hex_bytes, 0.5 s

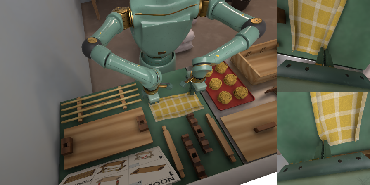R 6 717 391, -1 100 1, 28 1 -96, 4. L 224 717 439, -1 100 -2, -28 2 96, 4. Base. Camera 731, -7 84 53, 100 9 0

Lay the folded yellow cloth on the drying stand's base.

7FF89B51D800800800F2A82376751B800800800FFF804801802
